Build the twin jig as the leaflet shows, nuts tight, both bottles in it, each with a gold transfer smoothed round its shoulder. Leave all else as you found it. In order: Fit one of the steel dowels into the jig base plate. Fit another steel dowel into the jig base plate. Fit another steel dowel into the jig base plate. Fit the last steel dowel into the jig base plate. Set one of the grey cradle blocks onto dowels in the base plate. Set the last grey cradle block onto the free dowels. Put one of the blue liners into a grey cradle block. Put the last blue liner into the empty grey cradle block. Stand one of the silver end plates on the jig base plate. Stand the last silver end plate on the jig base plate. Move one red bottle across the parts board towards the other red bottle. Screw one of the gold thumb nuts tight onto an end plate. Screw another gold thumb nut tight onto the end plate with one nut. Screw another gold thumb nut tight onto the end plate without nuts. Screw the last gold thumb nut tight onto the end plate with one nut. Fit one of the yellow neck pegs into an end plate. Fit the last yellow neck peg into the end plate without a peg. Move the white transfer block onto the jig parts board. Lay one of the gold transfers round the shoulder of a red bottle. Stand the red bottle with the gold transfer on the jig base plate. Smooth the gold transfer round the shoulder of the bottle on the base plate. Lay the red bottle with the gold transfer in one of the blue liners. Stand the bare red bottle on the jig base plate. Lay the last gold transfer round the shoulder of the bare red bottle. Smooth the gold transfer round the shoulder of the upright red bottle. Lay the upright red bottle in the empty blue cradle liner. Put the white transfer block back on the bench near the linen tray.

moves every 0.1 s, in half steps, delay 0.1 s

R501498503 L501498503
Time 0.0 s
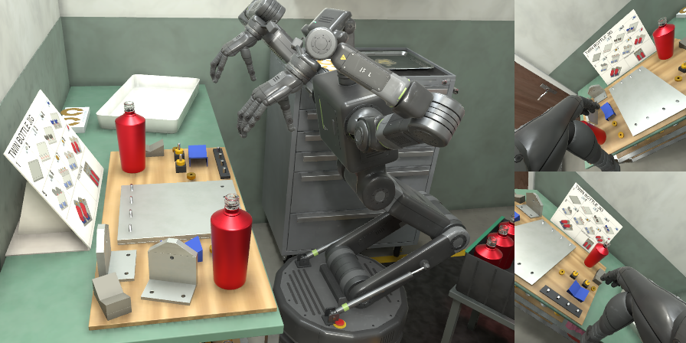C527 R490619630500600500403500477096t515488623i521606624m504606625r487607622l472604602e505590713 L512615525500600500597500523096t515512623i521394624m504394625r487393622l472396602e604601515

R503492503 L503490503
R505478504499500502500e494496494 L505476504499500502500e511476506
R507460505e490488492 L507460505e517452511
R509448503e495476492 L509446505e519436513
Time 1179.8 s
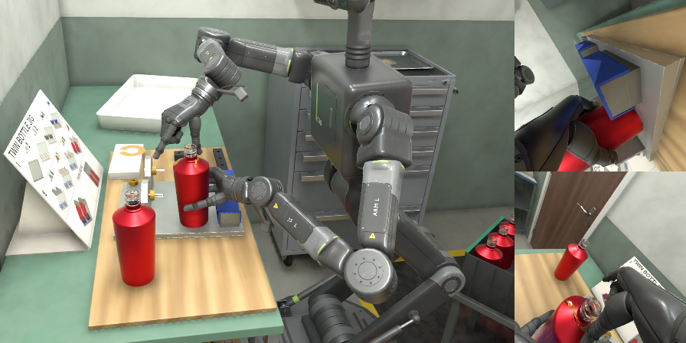C527 R461633527484598487426479436075t515485621i515606624m506544574r490540566l478539559e473594628 L467666530405530493507497400069t517497625i521411628m504415626r487413622l472402605e565662454

hold
R501498503t500501501 Lr501504500
Lt496449491r501506500
Lr500502500
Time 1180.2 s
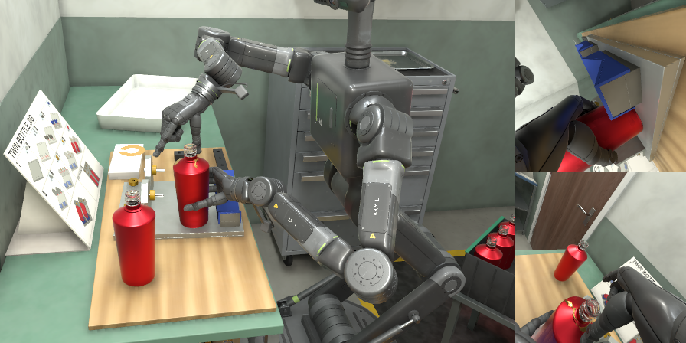C527 R461633527484598487426479436072t515488623i515606624m506544574r490540566l478539559e473594628 L467666530405530493507497400069t517497625i521411628m504415626r488413622l472402605e565662454

R501494503 Lr500497500l502503501
R503486503
R502472505
R502458505e506472502 Lr500505500
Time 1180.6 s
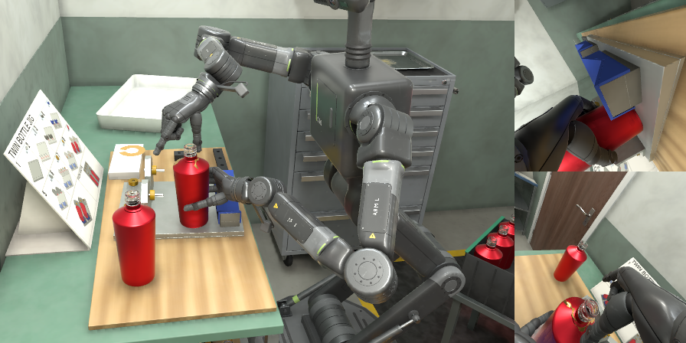C527 R461630528484598487426479436072t515488623i515606624m506544574r490540566l478539559e473593629 L467666530405530493507497400069t517497625i521411628m504415626r488411622l472401605e565662454

R501450504e508466503 Lr500507500
R499446504 Lr500501500
R487454500 Lr500496500l501503501
R469476493
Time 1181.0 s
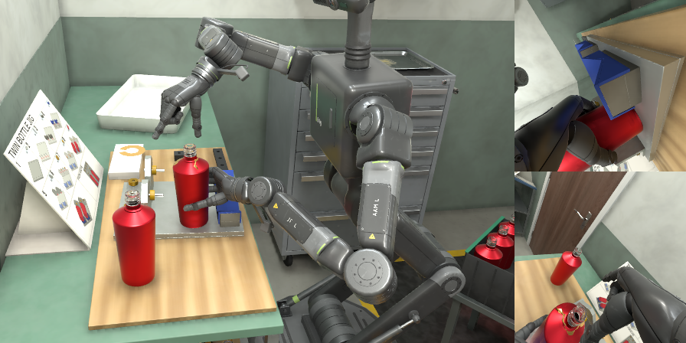C527 R460620528484598487426479436072t515488623i515606624m506544574r490540566l478539559e475587629 L467666530405530493507497400069t516497625i521411628m504415626r488412622l473402605e565662454

R455490488 Lt496449491r500501500l500502501
R455498490 Lr500508500
R466498494
R484498498 Lr500497500l500502501
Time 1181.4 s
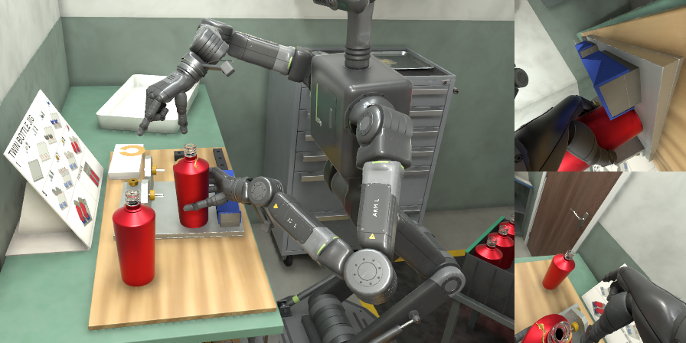C527 R451619525485598487426480436072t515488623i515606624m506544574r490540566l478539559e474588627 L467666530405530493507497400069t516497625i521411628m504415626r488414622l472401605e565662454

hold
hold
Lr500506500l500501501
hold
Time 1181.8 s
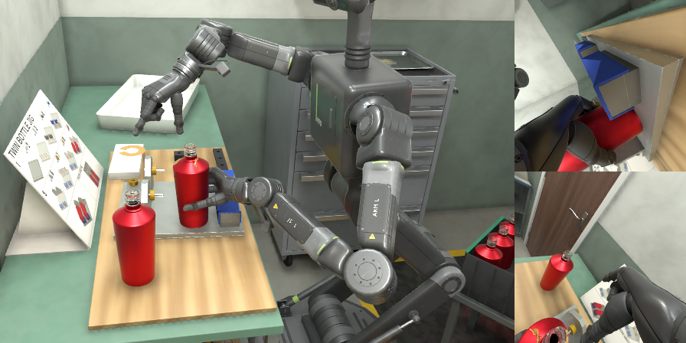C527 R450619525484598487426479436072t515488623i515606624m506544574r490540566l478539559e474589626 L467667530405530493507497400069t515497625i521410628m504414626r488412622l472400605e565662454

Lr500503500
Lr500497500l499500500
hold
Lr500502500l499499500
Lr500507500l499499500
R507498498
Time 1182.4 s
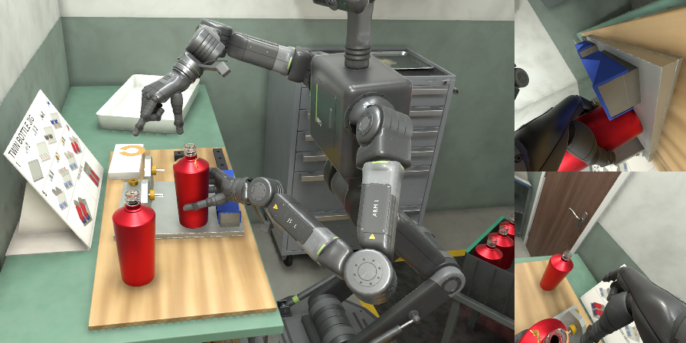C527 R450619525484598487426479436072t515488623i515606624m506544574r490540566l478539559e474589626 L467667530405530493507497400069t514497625i521410628m504414626r487412622l472397603e565662454

R521498484 Lt500450491m501522494r500499500l499503502
R532498469 Lr500498500l499502501
R540498461e505486462 Lr500500499
R542500460 Lr500506500l500503502
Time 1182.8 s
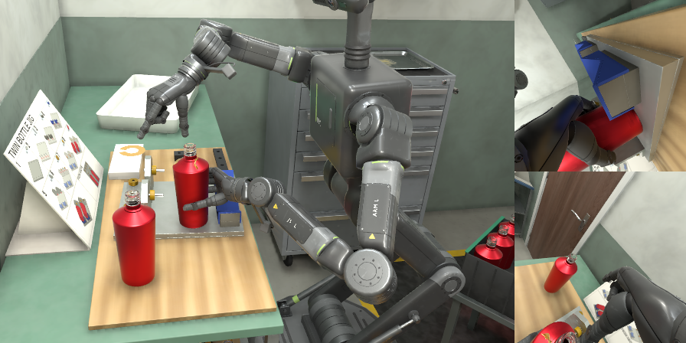C527 R456620519484598487426479436072t515488623i515606624m506544574r490540566l478539559e475587621 L467666530405530493507497400069t515497625i521410628m504414626r487411622l472399604e565662454

R542502460 Lr500504500l499504502
R536506464 Lr500498500
R525516477 Lt500449491l499501500
R514528490 Lr501500500l499499500
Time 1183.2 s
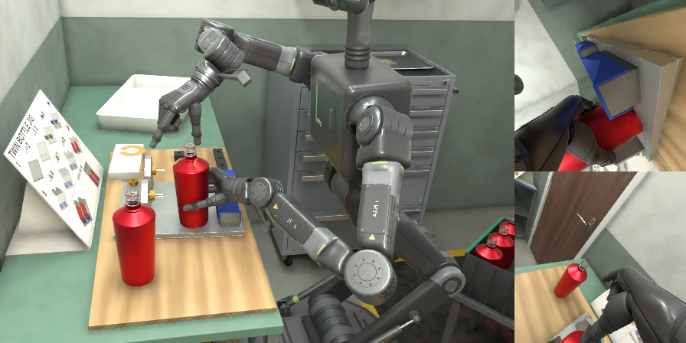C527 R463622512484598487426479436072t515488623i515606624m506544574r490540566l478539559e476587613 L467667530405530493507497400069t515496625i521410628m504414626r487411622l472401605e565662454

R506534500 Lr500505500l499498499
R501532504 Lt500450491l500508504
R499528504 Lr500501500l500499500
R501526504 Lr500497500l500499500
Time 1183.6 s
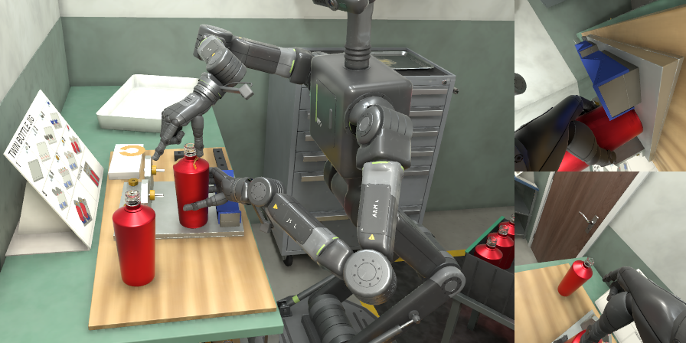C527 R463629511484598487426479436072t515488623i515606624m506544574r490540566l478539559e475591612 L467666530405530493507497400069t516497625i521410628m504414626r487413622l471400605e565662454

R501522504 Ll501502501
R501516504e499502502 Lt500450491r500503500l500503501
R501516503 Lr500508500l500502501
R501514503 Lr500506500l500503502
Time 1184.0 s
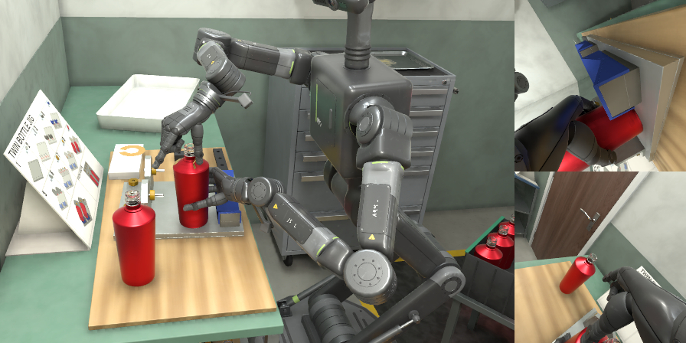C527 R463633512484598487426479436072t515488623i515606624m506544574r490540566l478539559e474592613 L467666530405530493507497400069t516497625i521410628m504414626r487413622l471400604e565662454

Lt499449491r500497500l500504502
hold
Ll500501501
Lr500506500l501501501
hold
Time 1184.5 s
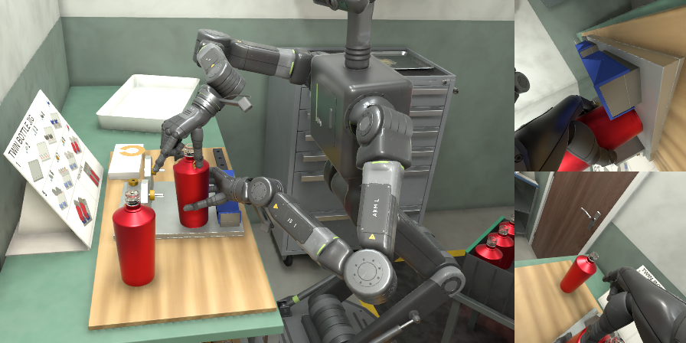C527 R463634512484598487426479436072t515488623i515606624m506544574r490540566l478539559e474593613 L467666530405530493507497400069t516497625i521410628m504414626r487411622l471400605e565662454

R501504503 Lr500502500
R501510503 Lt499449491r500497500l500500501
R499512502
R497510501 Lr501502500
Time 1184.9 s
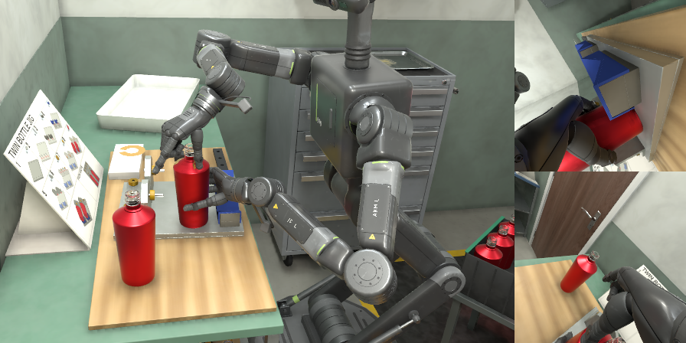C527 R463636512484598487426479436072t515488623i515606624m506544574r490540566l478539559e474594613 L467666530405530493507497400069t516497625i521410628m504414626r487411622l472399604e565662454

R496508501 Lr501507500l500503502
R496508501
R496506501 Lr500498500
R495504502t497504501
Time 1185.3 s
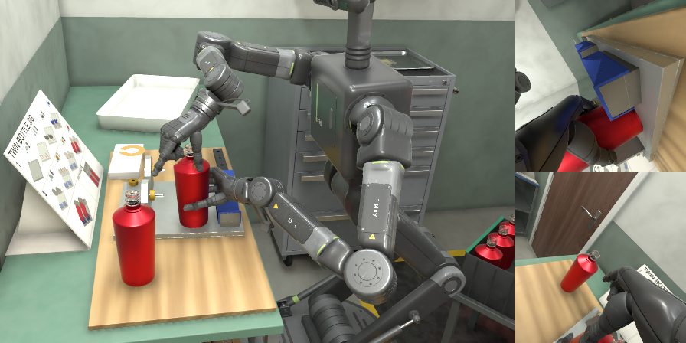C527 R462637511485598487426480436075t517485622i515606624m506544574r490540566l478539559e474594612 L467666530405530493507497400069t516497625i521410628m504414626r488413622l472400605e565662454

R492504504 Lr500499500l500501500
R492502504t497506502 Lr500506500
Rt496507502 Lt500450491i498523501r500507500l500499499
R495504502t496508502 Lm500523494r500504500l500507504
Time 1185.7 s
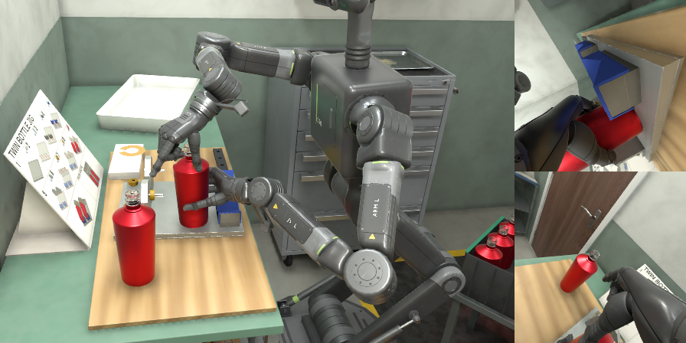C527 R461637511485598487426480436076t517484622i515606624m506544574r490540566l478539559e474595612 L467667530405530493507497400069t515496625i521410628m504414626r488412622l472401605e565662454

Rt495508502 Li499526500r500500499
Rt494508502
Rt493508502 Lr500499500l501502501
Li499524500r500499500l501499500
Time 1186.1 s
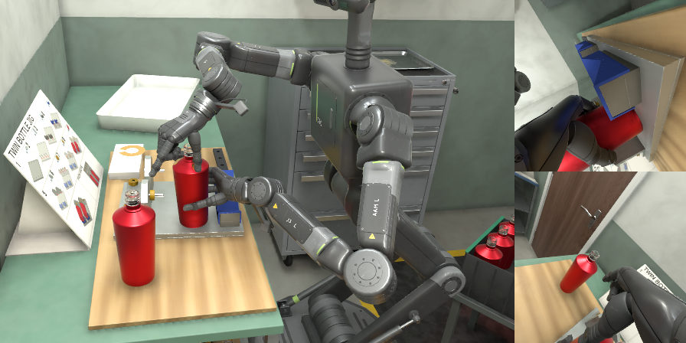C527 R461637511485598487426481436074t518486623i515606624m506544574r490540566l478539559e474595612 L467666530405530493507497400070t516497625i521410628m504414626r487412621l471403606e565662454

Rt492508502 Lr500501500
Lm501522494r500504500l502503501
hold
Rt492508501 Lr500499500l501504502
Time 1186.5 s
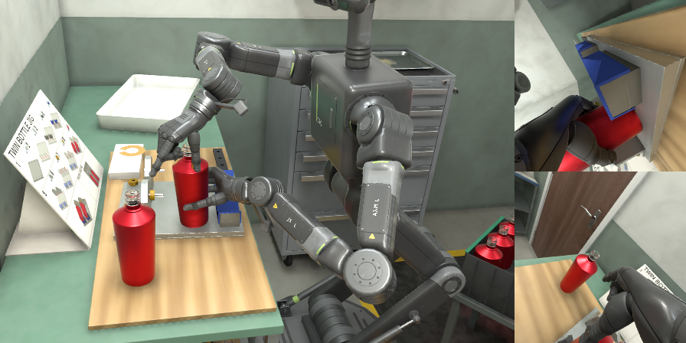C527 R461637510485598487426481436072t517488623i515606624m506544574r490540566l478539559e474595612 L467666530405530493506497400070t516497625i520410628m504414626r487412622l472401605e565662454

Rt492507501
Rt492507501
R494508506 Lr500503500l501502501
hold
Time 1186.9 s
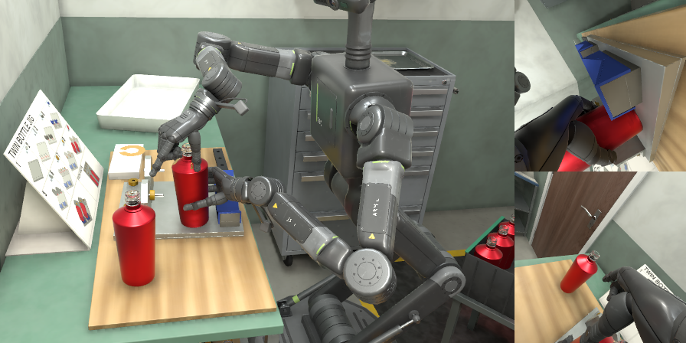C527 R461636510486598487425481436072t516488623i515606624m506544574r490540566l478539559e474594611 L467666530405530493506497400069t516496625i520410628m504414626r487411621l472401605e565662454

R494504506
R494498504t492507501 Lt499450491r500499500
R494492504
R497488503t493505501 Lr500501500
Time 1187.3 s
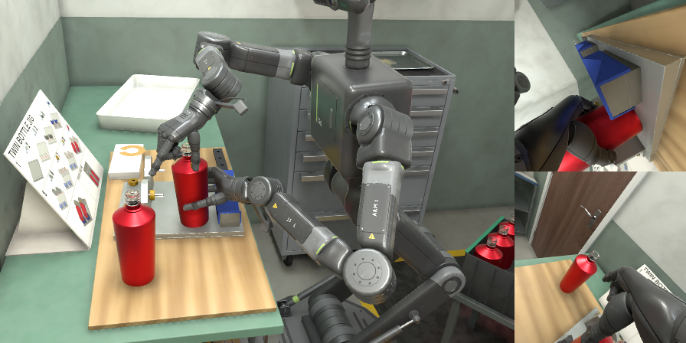C527 R461636510485598487426480436067t512493624i515606624m506544574r490540566l478539559e474594612 L467666530405530493506497400069t515496625i520410628m504414626r487411622l473401605e565662454

R501490503t496501500 Lr500504500
Rt500498499
Rt506495499 Lr500499500
R501496503t506494499
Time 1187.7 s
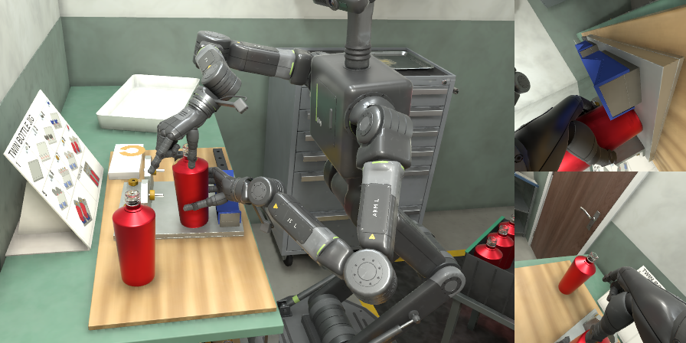C527 R461635510484598487426480436068t510492624i515606624m506544574r490540566l478539559e474594612 L467666530405530493507497400069t516496625i520410628m504414626r487412622l473401605e565662454

Rt505496499
Rt502498500 Lt499450491r500503500
hold
R502490501
R503480499 Lr500499500
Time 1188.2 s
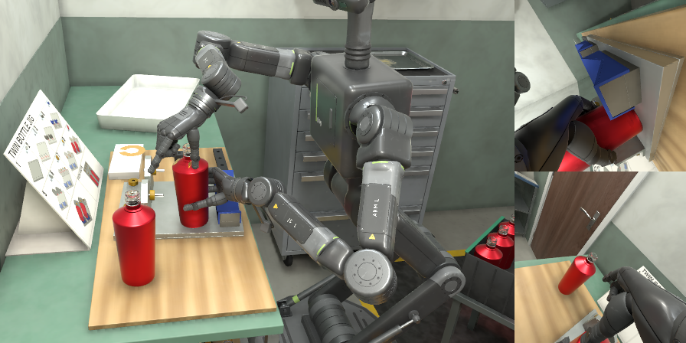C527 R461635510484598487426479436072t515488623i515606624m506544574r490540566l478539559e474594612 L467666530405530493507497400069t516496625i520410628m504414626r487412622l473401605e565662454

R504464499
R504450499
R501444503e507468498 Li500523501r500503500l500502501
R497442508e509464505
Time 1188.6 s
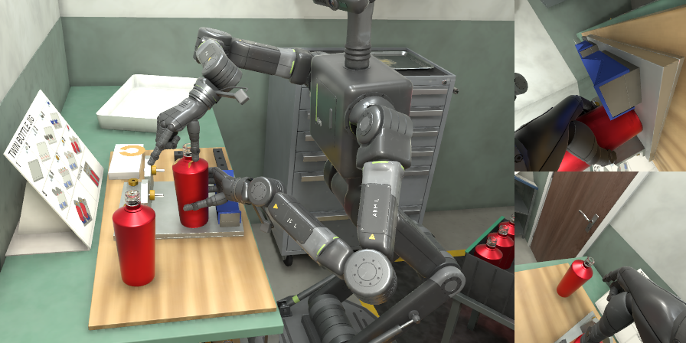C527 R461627510484598487426479436072t515488623i515606624m506544574r490540566l478539559e475589611 L467666530405530493507497400069t515496625i520410628m504414626r487411622l473401605e565663454

R487458523e503480522
R475478540 Li500527500r500499500l499503501
R468498552
R466498553 Lr501500500l499501500
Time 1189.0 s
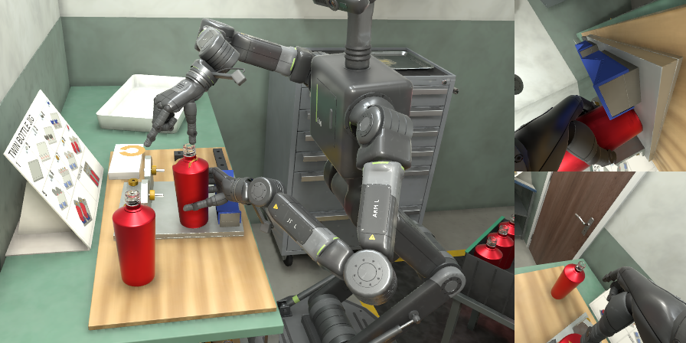C527 R457620515484598487426479436072t515488623i515606624m506544574r490540566l478539559e475587618 L467667530405530493507497400070t515496625i521409628m504414626r487412622l473402605e565663454

R468498548 Li499524500r500504500l499505503
R474498542
R483498528 Lr500502500
R495496515 Lr500497500l500499500
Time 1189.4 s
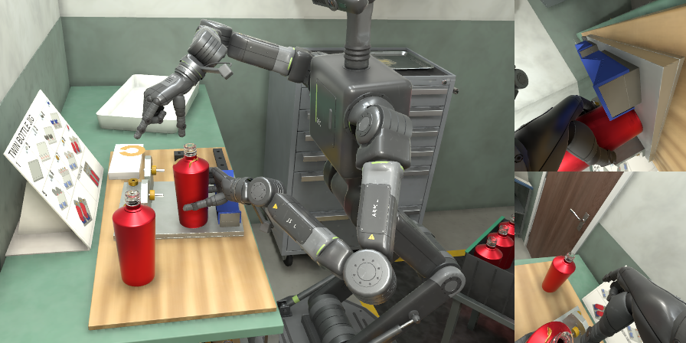C527 R450620525484598487426479436072t515488623i515606624m506544574r490540566l478539559e474589626 L467666530405530493507497400069t516497625i521410628m504414626r487413622l471403606e565662454

hold
Lr500501500l501501501
R502498501 Li500523501r500508500
R508498490
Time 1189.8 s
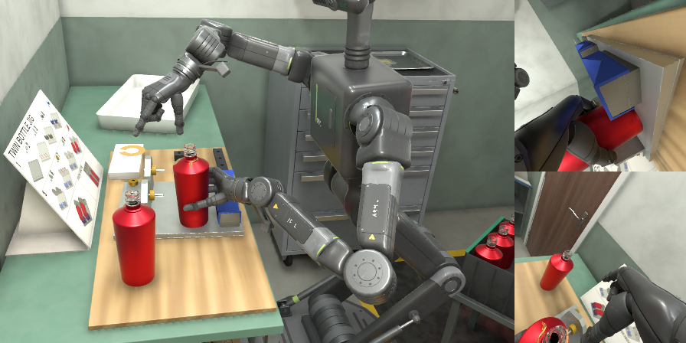C527 R450620525484598487426479436072t515488623i515606624m506544574r490540566l478539559e474589626 L467666530405530493507497400069t516496625i521410628m504414626r487412622l472400605e565662454

R520498475 Li499525501r500498500l501500500
R529498462e502488458 Li499527500r500496500
R531496456e506486455
R531498456e506490453 Lm500521495r501507500l500502501
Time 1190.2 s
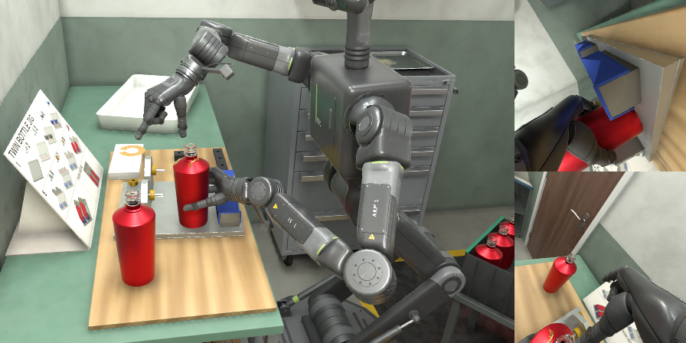C527 R454620519484598487426479436072t515488623i515606624m506544574r490540566l478539559e475587619 L467667530405530493507497400070t515497625i521409628m504414626r487410622l473399604e565662454

R530502458e506494453 Li499524500
R522512468 Lr500505500l499503501
R512522485 Lm501522495r500497500l499502501
R505532498 Ll499500500
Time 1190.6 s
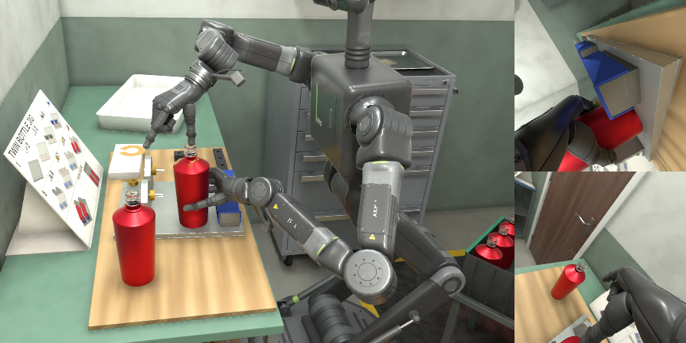C527 R459622511484598487426480436072t515488623i515606624m506544574r490540566l478539559e476587612 L467667530405530493507497400069t515496625i521410628m504414626r488413622l473401605e565662454

R502530505 Lm501522494r500501500l500507504
R502528505 Lr500507500l500499500
R501524504
R501520504 Lr500499500l500501500
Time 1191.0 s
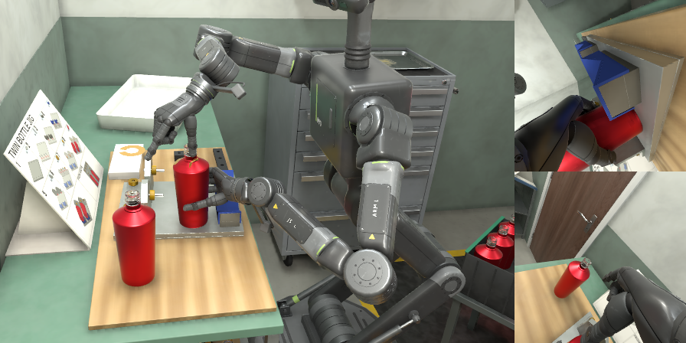C527 R459629511484598487426479436072t515488623i515606624m506544574r490540566l478539559e475591612 L467666530405530493507497400069t515496625i521410628m504414626r487413622l472399604e565662454

R501514504 Lt500450491r500496499l500504502
R501514503 Lr500498500l500505502
R501516503 Lr500505500
R501510503 Lr500508500l500504502
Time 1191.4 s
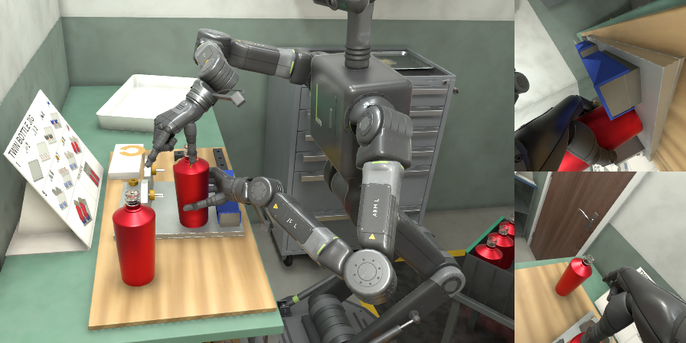C527 R459632511484598487426479436072t515488623i515606624m506544574r490540566l478539559e474593613 L467666530405530493507497400069t517497625i521410628m504414626r487411622l472401605e565662454

R501502503 Li500522501r500502500l501504502
Lt498449491i500523501r500496500
hold
Lt497450491i499526500r500501500l500502501
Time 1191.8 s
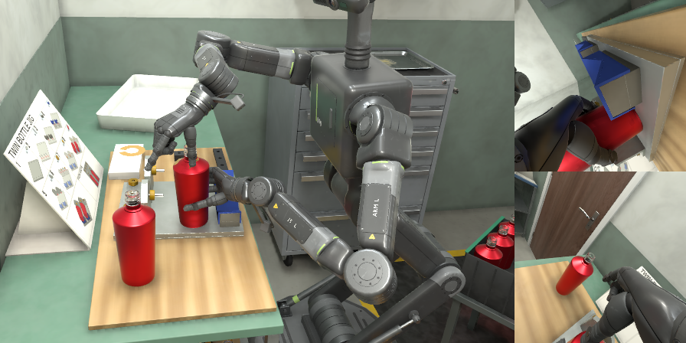C527 R459634511484598487426479436072t515488623i515606624m506544574r490540566l478539559e474594613 L467666530405530493507497400071t517497625i521408628m504414626r487411622l472402606e565662454

R501500503 Li499527500r500507500
R501506503
R501512503 Lt498449491i500524501r500497500
R499512502
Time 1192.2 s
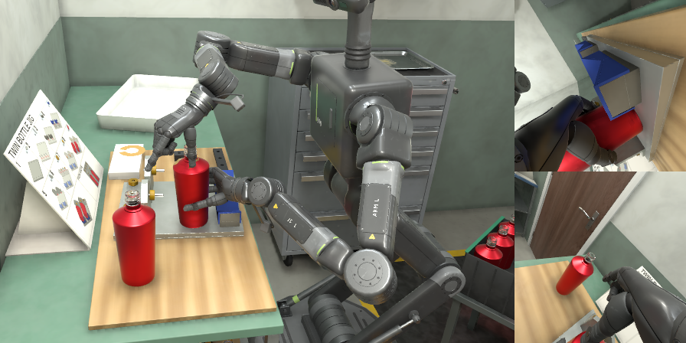C527 R459635511484598487426479436072t515488623i515606624m506544574r490540566l478539559e474595613 L467666530405530493507497400070t516497625i520410628m504414626r487414622l472401605e565662454

R495510502
R495508502 Lt498450491i499528500m501521495r501507499
R494506504
R492506504 Lr500501500
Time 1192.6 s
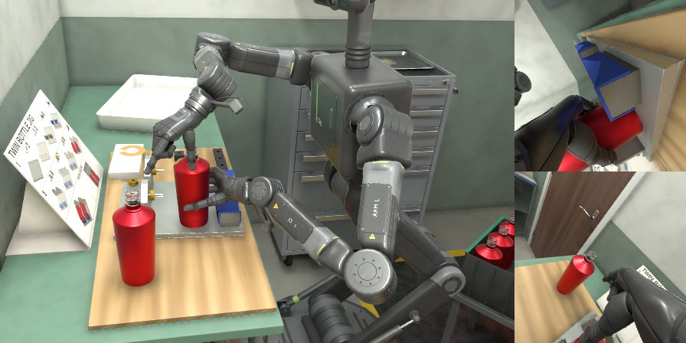C527 R458636511485598487426480436073t518487623i515606624m506544574r490540566l478539559e474595612 L467666530405530493507497400070t516497625i521409628m504414626r488413622l472400605e565662454

R492504505t496501500 Lt498449491i500524501r500497500
R492504505t495501500e500494506
R493504508t494501500e500494506 Li499525500m501522494r500502500
R493504508t494501500e499504504 Lt499450491i499528500r500505500l500503501
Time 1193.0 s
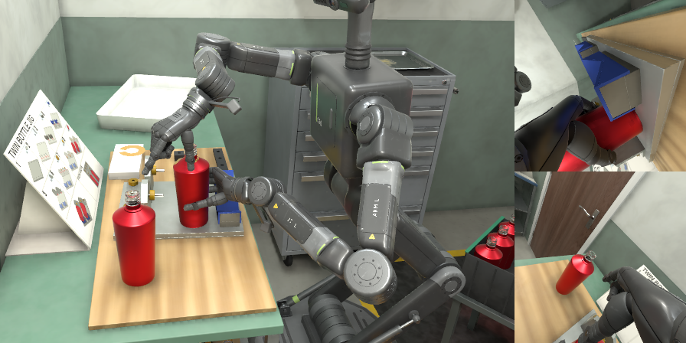C527 R457636511485598487426480436073t518487623i515606624m506544574r490540566l478539559e474594612 L467667530405530493507497400071t515497625i521407628m504414626r488411621l472400605e565663454

Rt493501500e498506506
Rt492501499 Li499524501r500499500l500504502
R496504505t491500499
Rt491499499
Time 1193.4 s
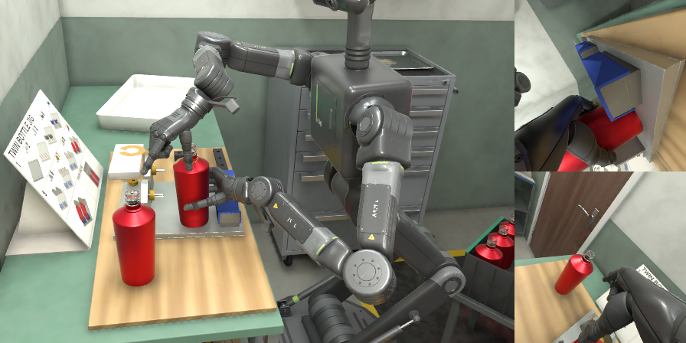C527 R457636511485598487426480436071t518489623i515606624m506544574r490540566l478539559e474595613 L467666530405530493506496400071t515497625i521407628m504414626r488412622l472400605e565663454

Rt490499499 Li499529500m500521495r500503500
Rt491499499
Rt491499498
Rt491499498 Li499524500m501522494r500499500
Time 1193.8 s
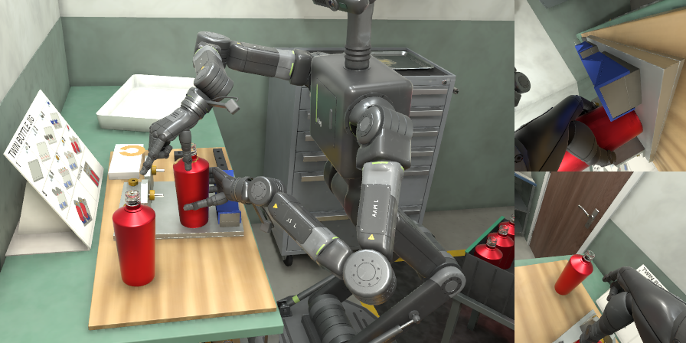C527 R456636511485598487426480436071t516489623i515606624m506544574r490540566l478539559e474595613 L467667530405530493506496400070t514497625i521410628m504414626r488412622l472400605e565663454

hold
Rt489499498 Lt501449491i499523500r500501500
Lt501450491r500505500
Rt489498498
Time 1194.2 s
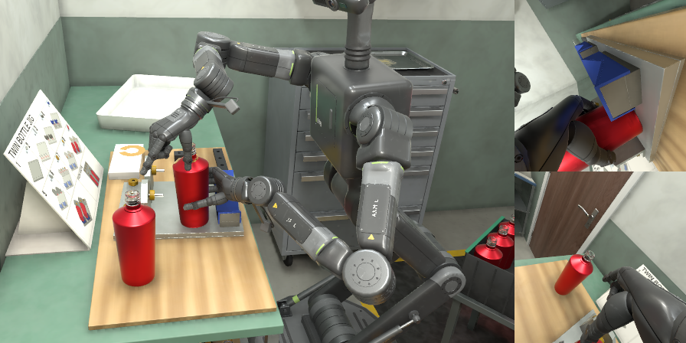C527 R456636511485598487425480436071t515489623i515606624m506544574r490540566l478539559e474595613 L467666530405530493506496400069t514497625i521410628m504414626r488412622l472400604e564662454

R497502508t488498498 Lr500501500
R498498506t490498498 Lt502450491r500499500
R498494506t493497498
R499488504t498496498 Lr500502500
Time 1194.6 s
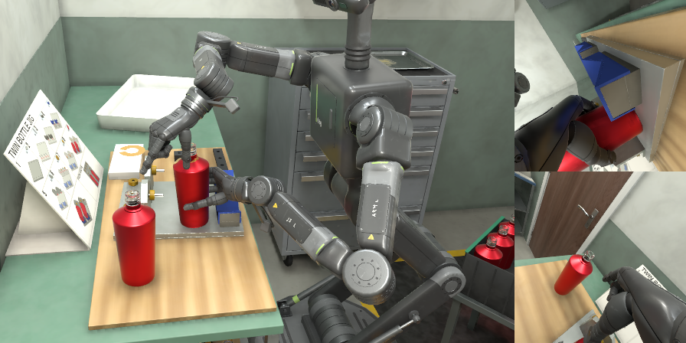C527 R456635511485598487426480436071t508489622i515606624m506544574r490540566l478539559e474594613 L467667530405530493506496400069t515497625i521410628m504414626r487411622l472400605e565663454

R499486502 Lr500504500
Rt503498499 Lr500502500
Rt506501501 Lr500498500
Rt506502502
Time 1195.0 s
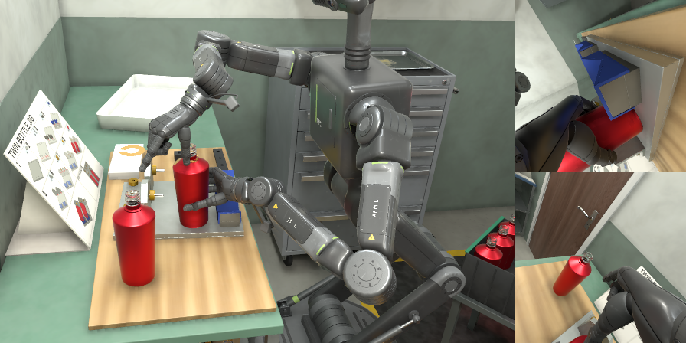C527 R456634511484598487426480436074t511486621i515606624m506544574r490540566l478539559e474594613 L467666530405530493507497400069t516497625i520410628m504414626r487412622l472401605e565663454

R501496503 Lr500501500
Rt502501501 Lr500505500
hold
R501496503 Lr500498500
hold
